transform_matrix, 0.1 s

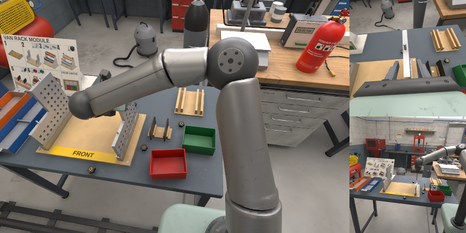R 434 431 203, 73 0 -68, 0 -100 0, 48. Base. Camera 8 161 681, 62 9 -78, 14 -99 0
matrix: 0.684 -0.003 0.730 0.434 -0.003 -1.000 -0.002 0.431 0.730 -0.001 -0.684 0.203; gripper: 0.048
base: 0.000 0.000 0.000

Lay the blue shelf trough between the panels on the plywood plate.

matrix: 0.683 -0.003 0.730 0.423 -0.002 -1.000 -0.002 0.431 0.730 -0.001 -0.683 0.212
